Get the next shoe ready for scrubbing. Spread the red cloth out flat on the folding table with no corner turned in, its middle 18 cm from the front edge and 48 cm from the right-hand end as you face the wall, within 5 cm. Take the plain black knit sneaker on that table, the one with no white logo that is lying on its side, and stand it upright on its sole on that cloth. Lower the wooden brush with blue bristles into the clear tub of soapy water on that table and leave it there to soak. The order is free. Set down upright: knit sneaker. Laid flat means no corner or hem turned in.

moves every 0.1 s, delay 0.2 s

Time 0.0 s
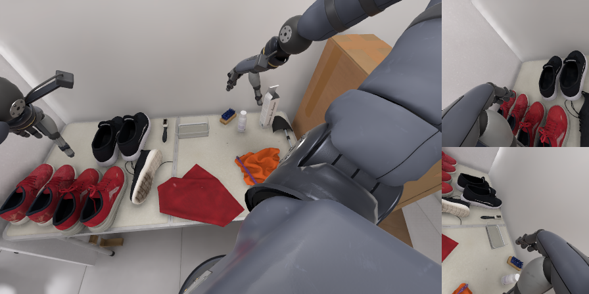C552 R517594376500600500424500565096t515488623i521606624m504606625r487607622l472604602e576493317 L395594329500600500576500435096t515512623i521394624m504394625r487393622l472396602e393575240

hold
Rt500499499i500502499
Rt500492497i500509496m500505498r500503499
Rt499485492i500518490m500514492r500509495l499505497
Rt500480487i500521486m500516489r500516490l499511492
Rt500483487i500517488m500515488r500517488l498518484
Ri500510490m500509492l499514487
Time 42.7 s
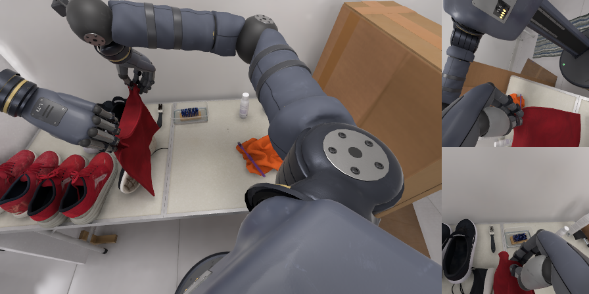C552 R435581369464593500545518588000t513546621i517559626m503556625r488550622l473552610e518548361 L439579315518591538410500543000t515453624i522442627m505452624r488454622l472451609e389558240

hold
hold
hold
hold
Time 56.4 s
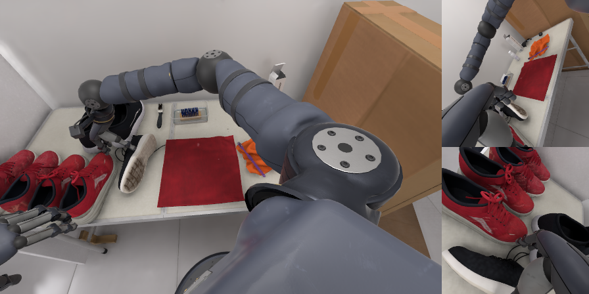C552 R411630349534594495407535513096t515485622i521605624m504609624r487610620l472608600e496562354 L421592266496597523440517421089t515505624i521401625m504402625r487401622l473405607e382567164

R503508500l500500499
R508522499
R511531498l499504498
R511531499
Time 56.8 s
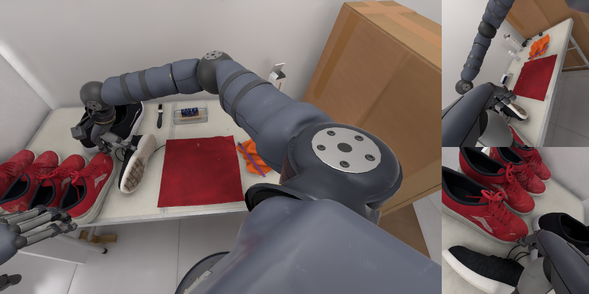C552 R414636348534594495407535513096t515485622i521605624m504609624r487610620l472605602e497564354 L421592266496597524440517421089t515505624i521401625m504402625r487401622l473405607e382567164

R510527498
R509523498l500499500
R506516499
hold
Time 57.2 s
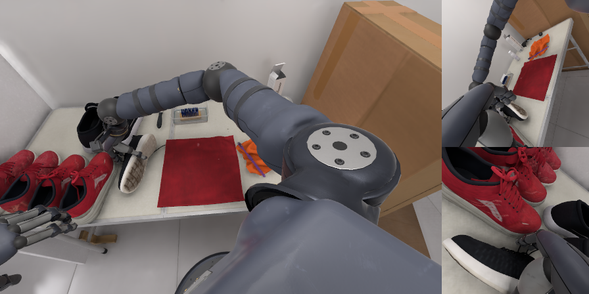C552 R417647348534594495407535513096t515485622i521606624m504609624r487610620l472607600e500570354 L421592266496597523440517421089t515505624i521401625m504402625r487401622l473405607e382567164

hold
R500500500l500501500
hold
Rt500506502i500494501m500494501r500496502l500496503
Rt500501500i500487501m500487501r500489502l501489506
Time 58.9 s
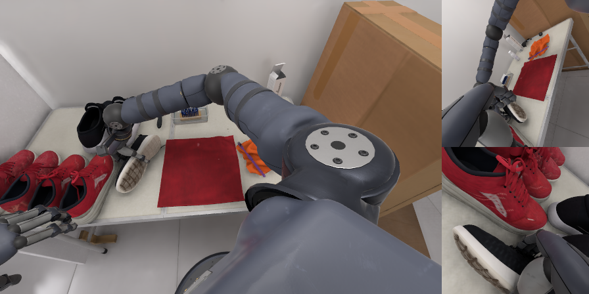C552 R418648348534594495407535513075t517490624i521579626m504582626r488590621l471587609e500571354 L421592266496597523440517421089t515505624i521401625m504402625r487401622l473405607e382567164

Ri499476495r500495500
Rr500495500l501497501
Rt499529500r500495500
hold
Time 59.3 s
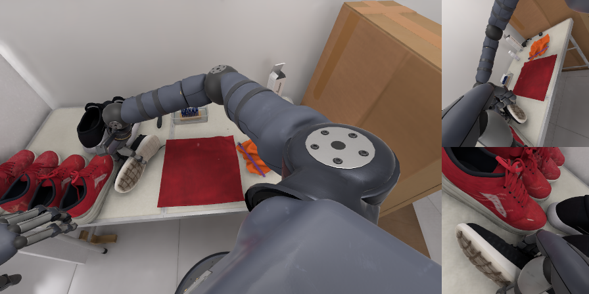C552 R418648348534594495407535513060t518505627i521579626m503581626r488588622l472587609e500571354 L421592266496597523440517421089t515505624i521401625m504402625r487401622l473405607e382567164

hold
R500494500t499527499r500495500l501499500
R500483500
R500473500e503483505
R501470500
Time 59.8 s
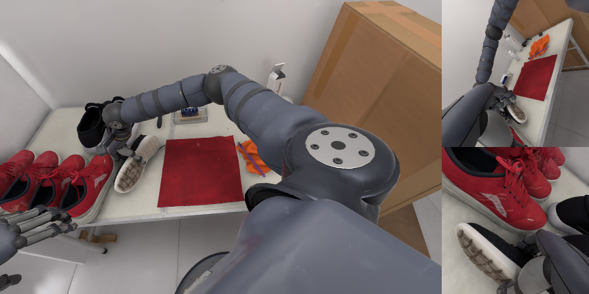C552 R418645348534594495407535513057t518509627i521579626m503581626r487587622l472587609e501569354 L421592266496597523440517421089t515505624i521401625m504402625r487401622l473405607e382567164

R503468500
R507467500
R510466501
R511465501
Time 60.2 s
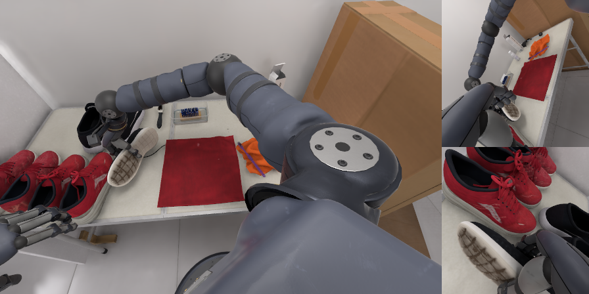C552 R419634348534594495407534513054t518510627i521578626m503581626r487586622l472587609e504563357 L421592266496597523440517421089t515505624i521401625m504402625r487401622l473405607e382567164

R509473501
R504488500
hold
R500500500
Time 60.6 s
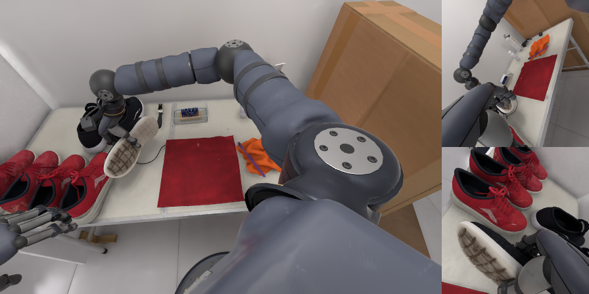C552 R423622348534594495407534513054t518510627i521578626m503581626r487586622l472587609e508558359 L421592266496597523440517421089t515505624i521401625m504402625r487401622l473405607e382567164

hold
hold
hold
hold
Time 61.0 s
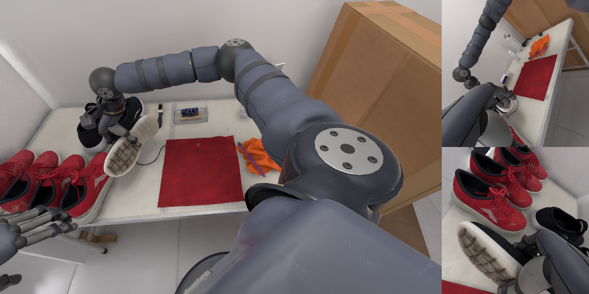C552 R423622348534594495407535513054t518510627i521578626m503581626r487586622l472587609e508558359 L421592266496597523440517421089t515505624i521401625m504402625r487401622l473405607e382567164

hold
hold
hold
hold
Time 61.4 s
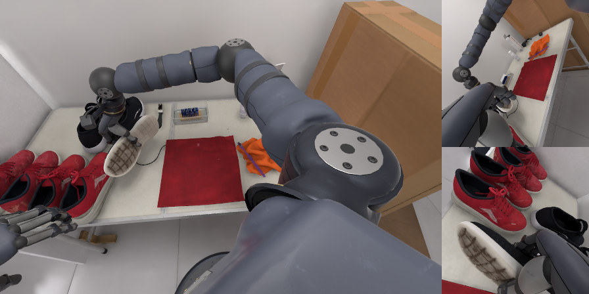C552 R423622348534594495407535513054t518510627i521578626m503581626r487586622l472587609e508558359 L421592266496597523440517421089t515505624i521401625m504402625r487401622l473405607e382567164

hold
hold
hold
hold
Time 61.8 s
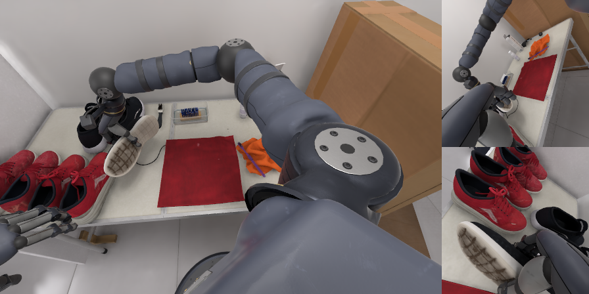C552 R423622348534594495407535513054t518510627i521578626m503581626r487586622l472587609e508558359 L421592266496597523440517421089t515505624i521401625m504402625r487401622l473405607e382567164

hold
hold
hold
hold
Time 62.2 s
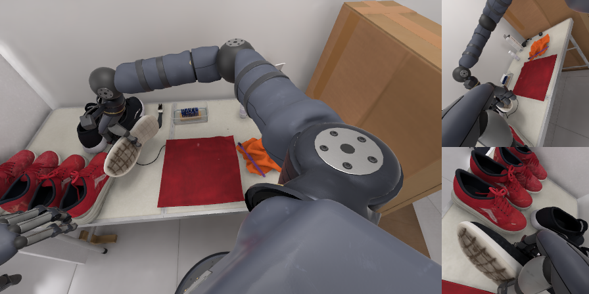C552 R423622348534594495407535513054t518510627i521578626m503581626r487586622l472587609e508558359 L421592266496597523440517421089t515505624i521401625m504402625r487401622l473405607e382567164

R500496500501500501500
R504483499505502505500
R508468498509505510500e524482507
R511464498510507513500
R514468498511507513500
R517480499511507513500
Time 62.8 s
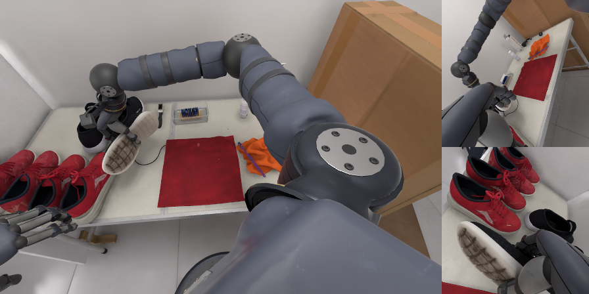C552 R425614348525597502405524520054t518510627i521578626m503581626r487586622l472587609e516553361 L421592266496597523440517422089t515505624i521401625m504402625r487401622l473405607e382567164

R520489500511507513500
R525501501510507513500
R529508501510507513500
R530512501511507513500
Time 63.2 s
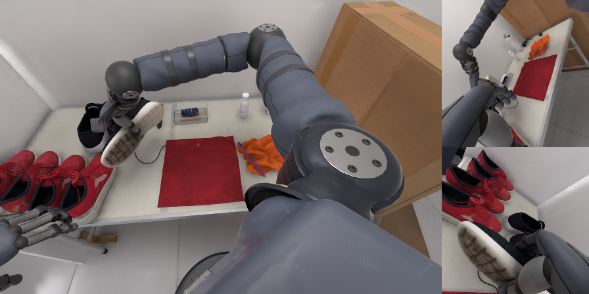C552 R433607349504598518406498533054t518510627i521578626m503581626r487586622l472587609e529553362 L421592266496597523440517421089t515505624i521401625m504402625r487401622l473405607e382567164

R530513501511507513500
R529513500511507513500
R529513501511507513500
R529513501511506513500
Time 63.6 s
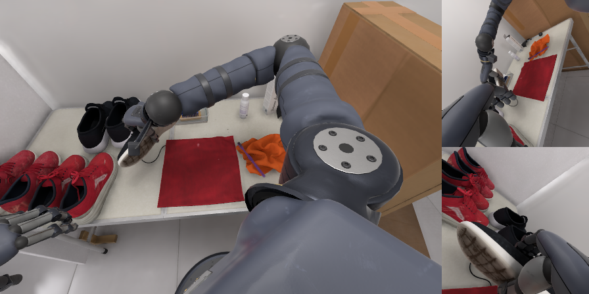C552 R443612349489594532411477540054t518510627i521578626m503581626r487586622l472587609e544560361 L421592266496597523440517421089t515505624i521401625m504402625r487401622l473405607e382567164

R529514501511507513500
R529514501511507513500e518513492
R529513501511507513500
R529513501511507513500
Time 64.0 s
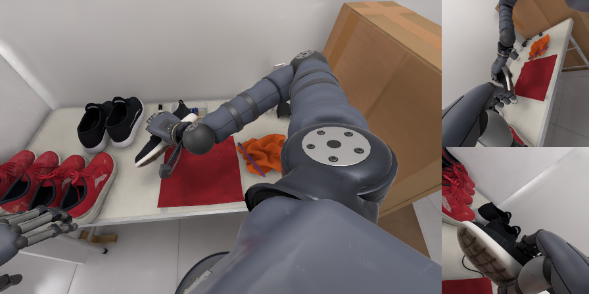C552 R455617350476585547423454543054t518510627i521578626m503581626r487586622l472587609e554567357 L421592266496597523440517421089t515505624i521401625m504402625r487401622l473405607e382567164

R528514501511507513500
R526515501511506512500
R523517501510505510500
R517520500507504508500
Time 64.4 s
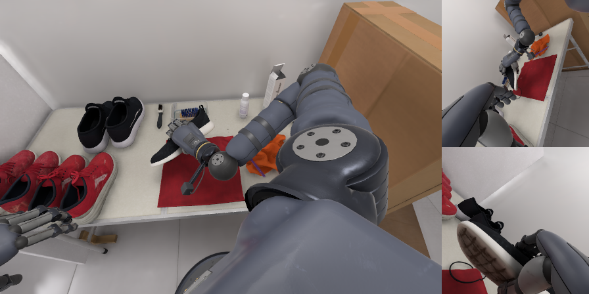C552 R467623351467570563438434542054t518510627i521578626m503581626r487586622l472587609e559573354 L421592266496597523440517421089t515505624i521401625m504402625r487401622l473405607e382567164

R511523500505503506500
R506526500e489516498
R502528500e487515498
R500525500e489513498
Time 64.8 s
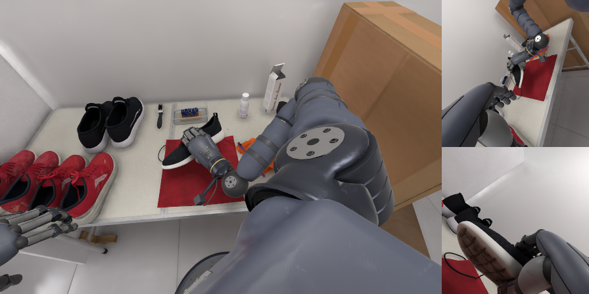C552 R474632352463560571448423538054t518510627i521578626m503581626r487586622l472587609e557580352 L421592266496597523440517421089t515505624i521401625m504402625r487401622l473405607e382567164

R501522500e491512497
R501517499
R500512499
hold
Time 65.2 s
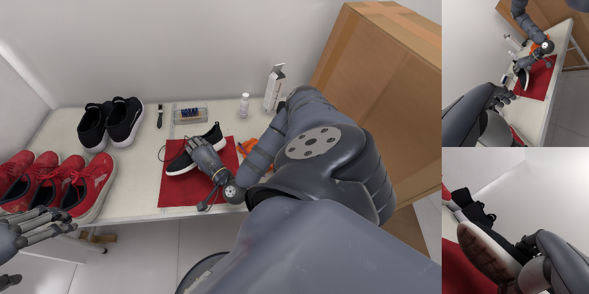C552 R474642352463560571448423538054t518510627i521578626m503581626r487586622l472587609e553585351 L421592266496597523440517421089t515505624i521401625m504402625r487401622l473405607e382567164

R500501500
hold
hold
hold
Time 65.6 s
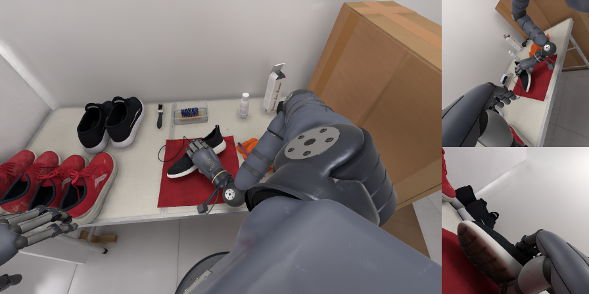C552 R474644352463560571448423538054t518510627i520578626m503581626r487586622l472587609e553586351 L421592266496597523440517421089t515505624i521401625m504402625r487401622l473405607e382567164

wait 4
Rt498521499i500478495l500499500
Rt498516500i500480496m501488497
Rt498511500i500485497m501490497r501497500
R500500499t499505500i500494499m500496499r500499500
Rt500501500i500501500m500501500r500501500l500501500
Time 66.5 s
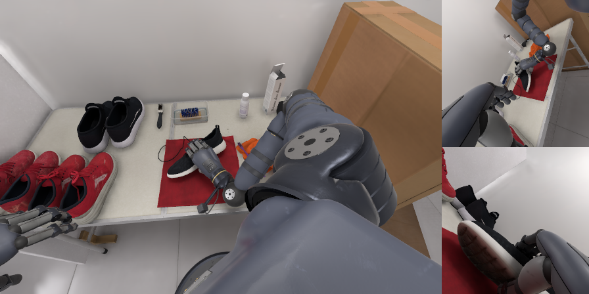C552 R474644352463560571448423538055t518509627i521578626m504581626r487586622l472587609e553586351 L421592266496597523440517421089t515505624i521401625m504402625r487401622l473405607e382567164

R501499497t500500501i500502500m500502500r500502500l500503500
R503498495t500502501i500499500m500500499r500501500l500501500
R504497494t500502501i500499500m500500499r500501500l500501500
R504497494t499498500i500504500m500505499r500506500l500506498
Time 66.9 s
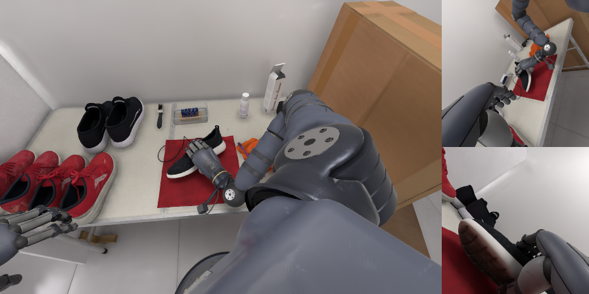C552 R475644351463560571448423538066t519503627i521583626m504585627r487589622l472589609e553586351 L421592266496597523440517421089t515505624i521401625m504402625r487401622l473405607e382567164

R504497494t497485495i500517499m500517499r501510499l500510496
R505498494t495484495i500517499m500516498r501510499
R505498494t496477490i500514499m500516498r501510499l500508496
R505498494t498483491i500508498m500508499r500506500l500507496
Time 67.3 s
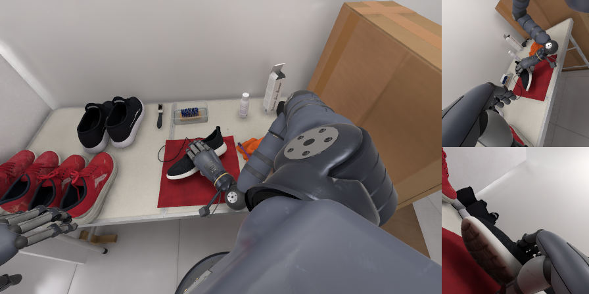C552 R476643348463560571448423538084t518496625i521594626m503596626r487597622l472596607e554586351 L421592266496597523440517421089t515505624i521401625m504402625r487401622l473405607e382567164

R505498494t499485491i500503499m501504500r500505500
R505498494t500492495i500497501m501497501r500501500l500503498
R504489494t501506503i500490503m500494501r500492500l500497501
R504478494t501517507i500486504m500492501
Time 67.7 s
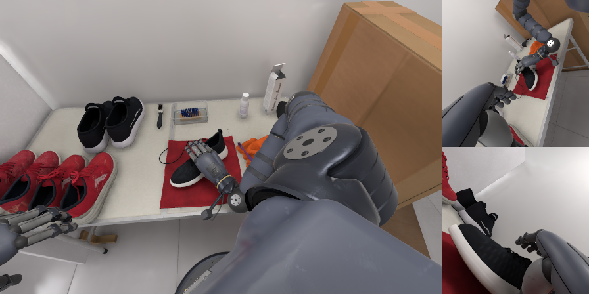C552 R478642346463560571448423538096t514478616i521605624m504607625r487605621l473600604e555587350 L421592266496597523440517421089t515505624i521401625m504402625r487401622l473405607e382567164

R504467495t501513506i500492502m500496501e510485502
R504461495t500503501i500500499m500499500l499502499e509481504
R499460493t500497499i500503499m500501500
R492461491t500485494i500513497m500507499r500510500l499511495
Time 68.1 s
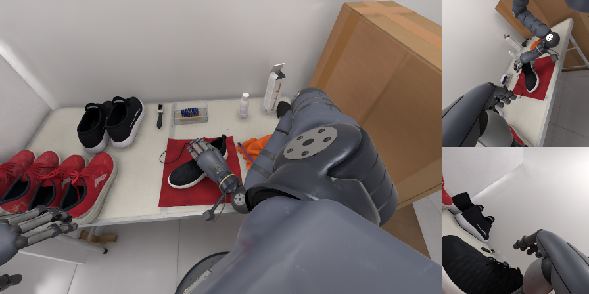C552 R480632343463560571448424538092t515489622i521592628m504599626r488597621l473594607e559581351 L421592266496597523440517421089t515505624i521401625m504402625r487401622l473405607e382567164

R478466486t500492497
R465472481t500500501r500508500e469523501
R458476478l499504498e463535495
R457477478t500507504e462540488
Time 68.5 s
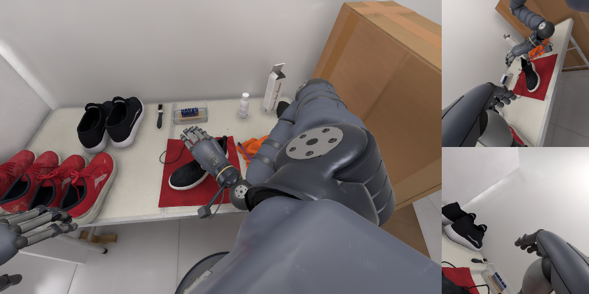C552 R472615338463560571448424538096t515479618i521605624m504606625r487607621l473603603e553583353 L421592266496597523440517421089t515505624i521401625m504402625r487401622l473405607e382567164

R457476478501500501500t500502501e461543482
R459477479t502504502e460542478
R473485486t501503501e473527483
R489494495500500500500t500503501e490510493
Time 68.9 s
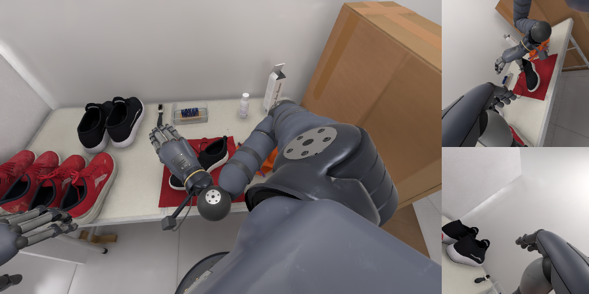C552 R456606329463560571448423538096t515485622i521605624m504606625r487607621l472604602e537600346 L421592266496597523440517421089t515505624i521401625m504402625r487401622l473405607e382567164

hold
hold
hold
R500500499
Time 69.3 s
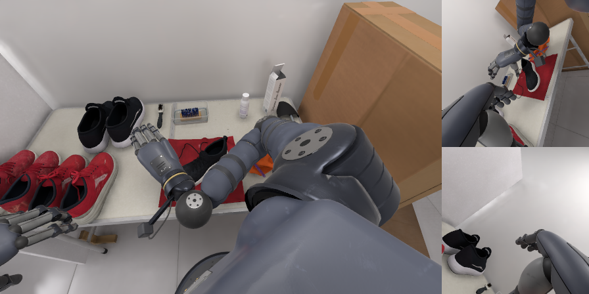C552 R451604327464560571448423538096t515488623i521605624m504606625r487607621l472604602e534603344 L421592266496597523440517422089t515505624i521401625m504402625r487401622l473405607e382567164

hold
hold
hold
hold
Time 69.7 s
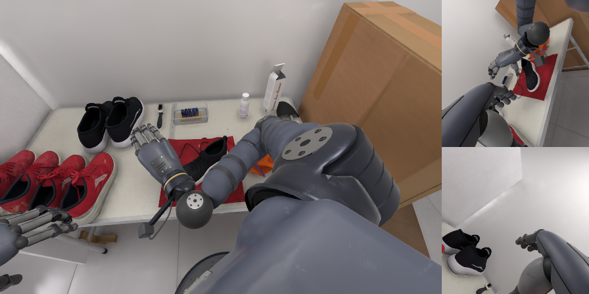C552 R451604327463560571448423538096t515488623i521605624m504606625r487607621l472604602e534603344 L421592266496597523440517421089t515505624i521401625m504402625r487401622l473405607e382567164

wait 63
R495510517493503501500e513503497
R491520533487505502500e520499499
R490525541484506503500
R489525540483506503500
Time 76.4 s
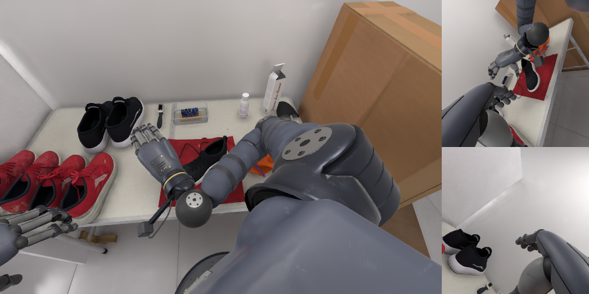C552 R450607332465564568450426544096t515488623i521605624m504606625r487607621l472604602e539603344 L421592266496597524440517421089t515505624i521401625m504402625r487401622l473405607e382567164

R489525540483506503500
R489525540484506502500
R490525540484506502500e504491506
R490525540484506503500
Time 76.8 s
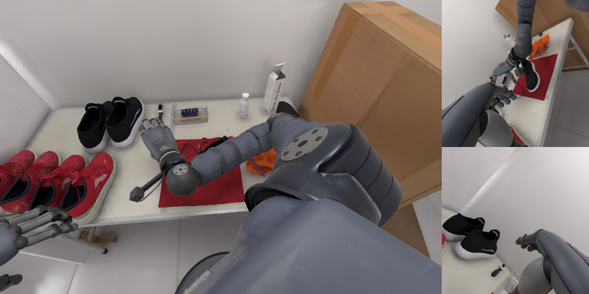C552 R445618348467577554457437565096t515488623i521605624m504606625r487607621l472604602e543600345 L421592266496597523440517421089t515505624i521401625m504402625r487401622l473405607e382567164

R490525539484506503500
R490525535486505502500
R492526527490504502500
R494528518494502501500
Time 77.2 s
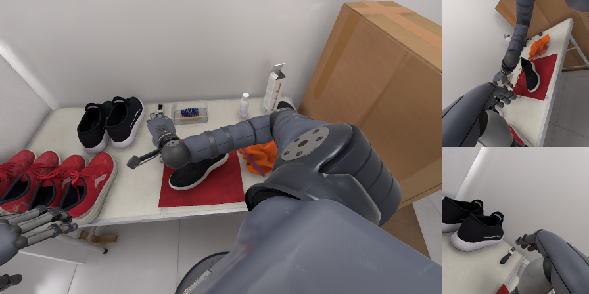C552 R441629364469587538466453581096t515488623i521605624m504606625r487607621l472604602e543598347 L421592266496597523440517421089t515505624i521401625m504402625r487401622l473405607e382567164

R496530511e496506496
R497528507e495506496
R498518503
hold
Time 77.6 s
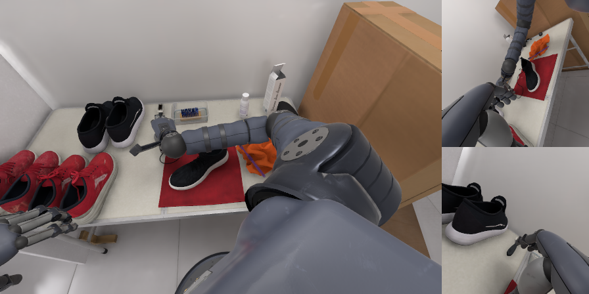C552 R438642371469590531468459586096t515488623i521605624m504606625r487607621l472604602e541600345 L421592266496597523440517421089t515505624i521401625m504402625r487401622l473405607e382567164

hold
hold
hold
R500500500
hold
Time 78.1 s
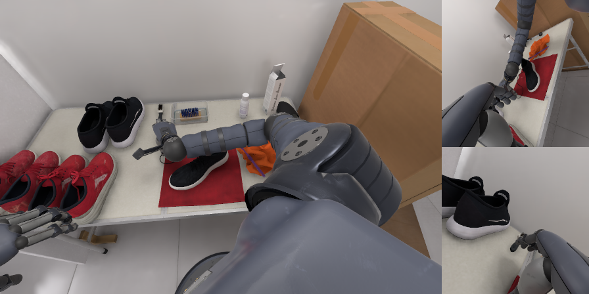C552 R438645372469589532468459585096t515488623i521605624m504606625r487607621l472604602e541601345 L421592266496597523440517421089t515505624i521401625m504402625r487401622l473405607e382567164

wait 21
R498505499
R496510497
R495511496
R493508495
R491504494
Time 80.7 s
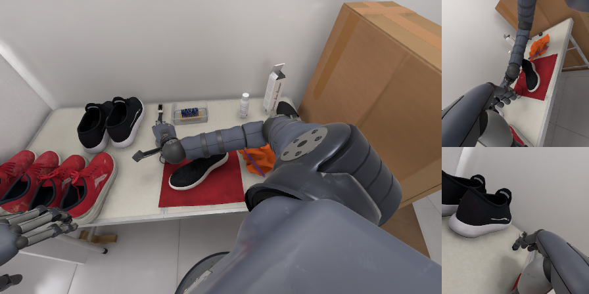C552 R437648371469590532468459585096t515488623i521605624m504606625r487607621l472604602e540603344 L421592266496597523440517421089t515505624i521401625m504402625r487401622l473405607e382567164

R489501493
R486501490
R484501488
R482500486
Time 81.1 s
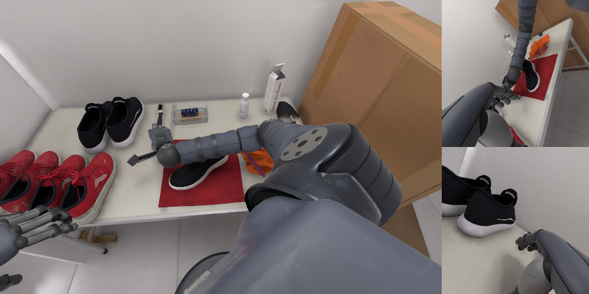C552 R432649368469590532468459585096t515488623i521605624m504606625r487607621l472604602e535605342 L421592266496597523440517421089t515505624i521401625m504402625r487401622l473405607e382567164

R483499487e482505496
R489491493e488499501
R495482501
R501474506
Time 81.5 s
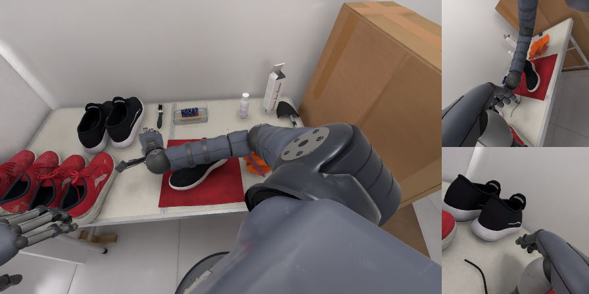C552 R426646363469590532468459585096t515488623i521605624m504606625r487607621l472604602e529607341 L421592266496597523440517421089t515505624i521401625m504402625r487401622l473405607e382567164

R503472509
R503481507
R501493502
R500499500
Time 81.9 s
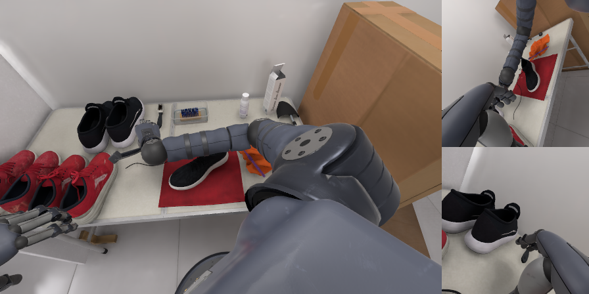C552 R426638366469589532468459585096t515488623i521605624m504606625r487607621l472604602e529604344 L421592266496597523440517421089t515505624i521401625m504402625r487401622l473405607e382567164

hold
hold
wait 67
R503502507500493498500
R507504514500486495500
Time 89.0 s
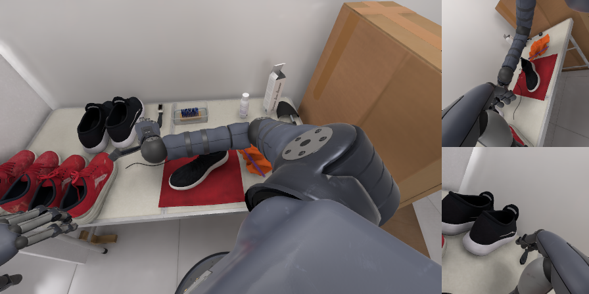C552 R426638366469589532468459585096t515488623i521605624m504606625r487607621l472604602e529604344 L421592266496597523440517421089t515505624i521401625m504402625r487401622l473405607e382567164

R509504519500483493500
R509504518500482493500e520476515
R508504517500482494500e518475514
R508504517500482494500
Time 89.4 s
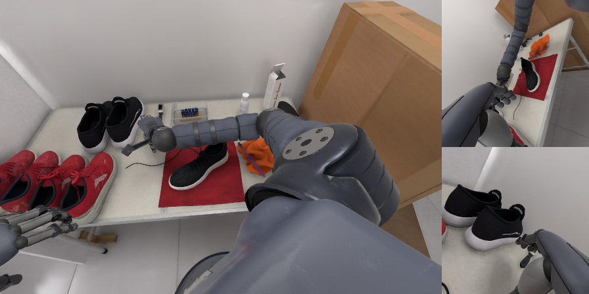C552 R430640373471593524443463574096t515488623i521605624m504606625r487607621l472604602e537596349 L421592266496597523440517421089t515505624i521401625m504402625r487401622l473405607e382567164

R508504517500482494500
R508505517500483494500
R508506515500485495500
R507507513500487495500
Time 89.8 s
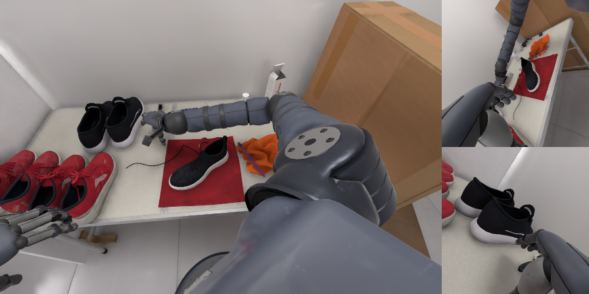C552 R433642379473595517425468558096t515488623i521605624m504606625r487607621l472604602e543587353 L421592266496597523440517421089t515505624i521401625m504402625r487401622l473405607e382567164

R505509510500491496500
R504510508500494498500
R503513505
R503514504500499500500
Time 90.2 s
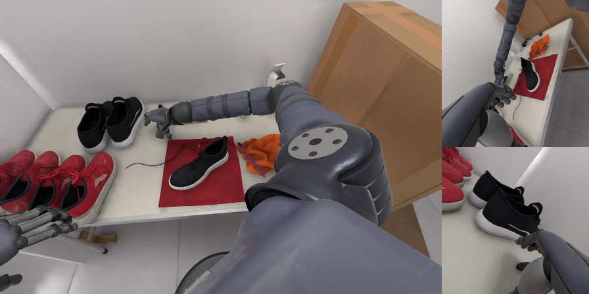C552 R435645383476596514416473547096t515488623i521605624m504606625r487607621l472604602e543582355 L421592266496597523440517421089t515505624i521401625m504402625r487401622l473405607e382567164

R501513502
R499510501
R497505501
R496502501
